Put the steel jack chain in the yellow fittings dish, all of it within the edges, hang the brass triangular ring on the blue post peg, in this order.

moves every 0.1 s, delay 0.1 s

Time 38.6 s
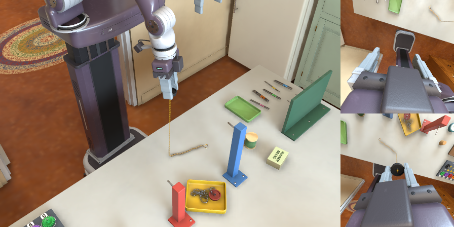C544 R496682454510599490460495408037e455570486 L529652536499600501430500429094e492548571

R495548499503524499500
R496548499503525499500
R496548498502524500500
R495549498503524500500
R495548498503524499500
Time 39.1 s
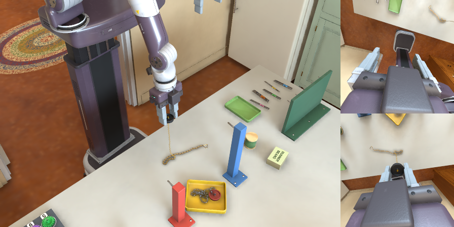C544 R493709453504600492423498436037e465589478 L529652536499600501430500429094e492548572

R494547498502524500500
R491546496502524500500
R487545494503524500500
R484542492503523499500
R483537491502521499500
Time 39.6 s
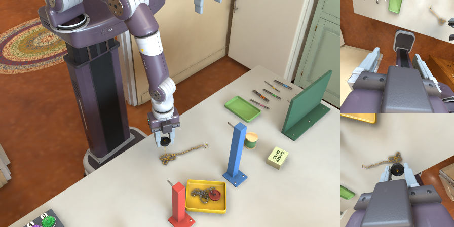C544 R489735451500600497403499477037e469612470 L529652536499600501430500429094e492548572

R485529492501517500500
R490523495501512500500
R495517497500507500500
R497515499500504500500
R499512500
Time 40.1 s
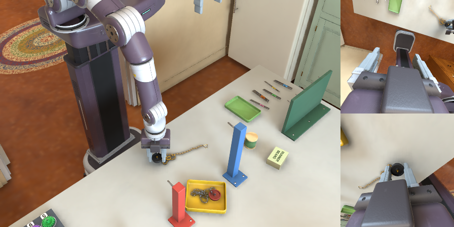C544 R482750447500600500400500505037e466627464 L529652536499600501430500429094e492548572

R499509500499501499500
R499505500 L499499501
R499501501
hold
hold
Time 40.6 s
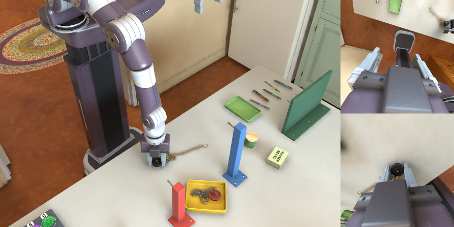C544 R482755447500600499400500507037e466631464 L529652536499600501430500429094e492548572

hold
hold
hold
R500499500
hold
R500499501
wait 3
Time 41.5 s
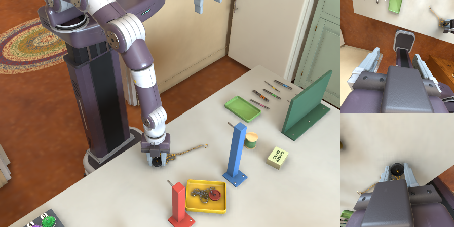C544 R482755447500600500400500507037e466631464 L529652536499600501430500429094e492548572

hold
hold
hold
hold
R500499500500500500519
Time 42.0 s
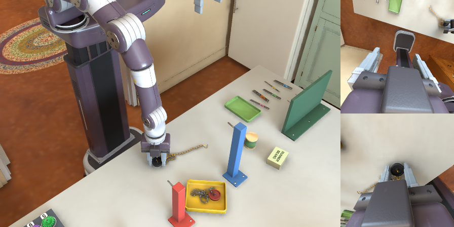C544 R482755447500600500400500507037e466631464 L529652536499600501430500429094e492548572

hold
hold
R499499501
hold
hold
R499493501500501500500
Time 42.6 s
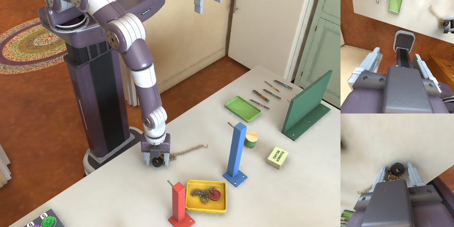C544 R482755447500600500400500507056e466631464 L529652536499600501430500429094e492548572

R500485501500504500500
R503473503500513500500
R509466506501521500488
R524472513501527500500
R539484521500531500487
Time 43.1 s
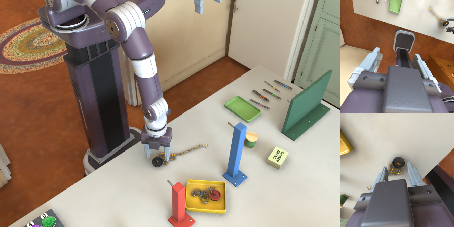C544 R484745448500600500403500525047e467621466 L529652536499600501430500429094e492548572

R548491525500533500500
R548496526501532500489
R548499525501532499500
R544504523500531499500
R530516516500526499500
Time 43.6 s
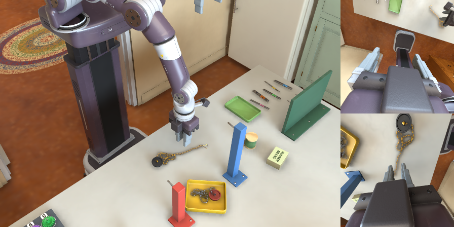C544 R508740460499600500434499575023e478622478 L529652536499600501430500429094e492548572

R516527509500521499500
R506525504500512499500
R501518501
R499509500
hold
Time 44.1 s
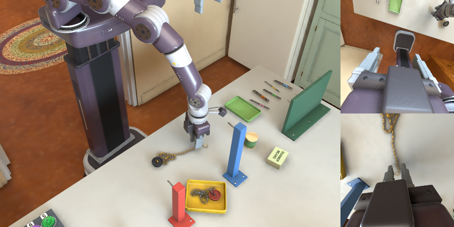C544 R517751464499600500460499592023e482636483 L529652536499600501430500429094e492548572

R499499500500500499500
R499499500
hold
hold
hold
R499500500
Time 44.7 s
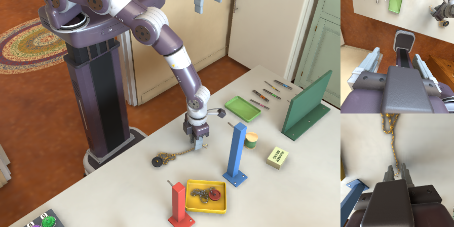C544 R517752464500600500460500592023e481637483 L529652536499600501430500429094e492548572

R498502500
R497503499
R497504499
R498504499
R498503500
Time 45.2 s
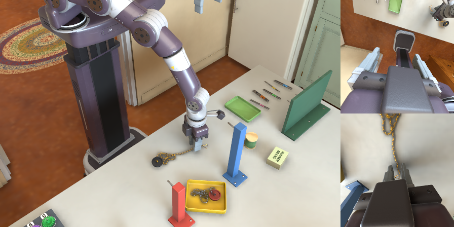C544 R516754464500600500460500592023e481638482 L529652536499600501430500429094e492548572

R497503500
R497504500
R498504500
R499504500
R499504500
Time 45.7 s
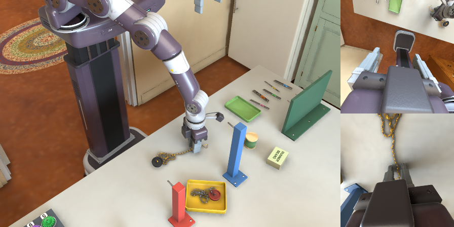C544 R516756463500600500460500592023e481641482 L529652536499600501430500429094e492548572

R499504500
R499499500
hold
hold
hold
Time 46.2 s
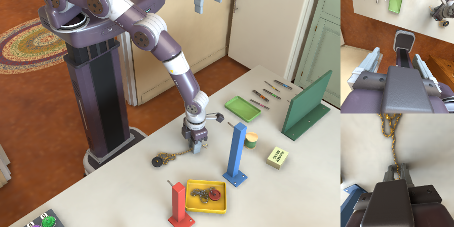C544 R516756463500600500460500592024e480642482 L529652536499600501430500429094e492548572

hold
hold
hold
R499500500500500500477
hold
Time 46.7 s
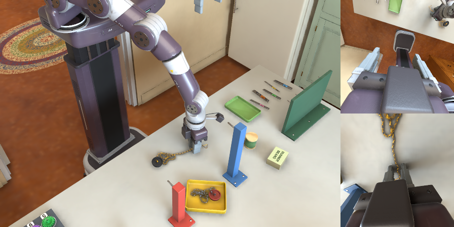C544 R516756463500600500460500592023e480641482 L529652536499600501430500429094e492548572

hold
hold
hold
hold
hold
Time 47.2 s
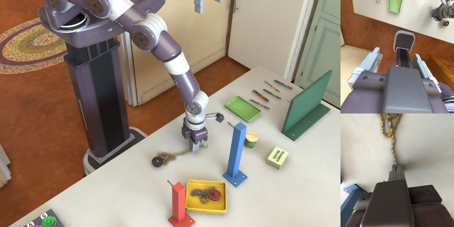C544 R516756463500600500460500592003e480642482 L529652536499600501430500429094e492548572

hold
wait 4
R499493500
R499486500
R499480501
R499476501500499500500
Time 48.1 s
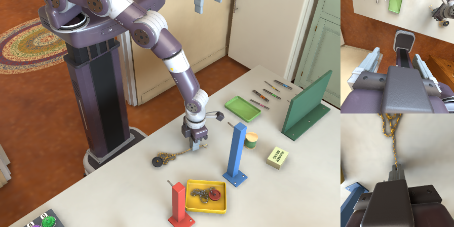C544 R516754463500600500460500592003e481638482 L529652536499600501430500429094e492548572

R498469500498497500500
R499462499496495500500
R501453498495493500500
R503447496494492501500
R507445493493492501500
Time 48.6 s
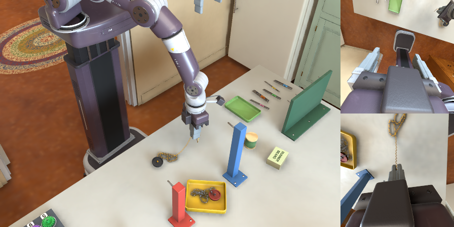C544 R516736463502600495453505588003e481619483 L529652536499600501430500429094e492548572

R510446490493492501500
R514447487493492500500
R515448486493492500500
R515448486493492500500
R516451485493492500500
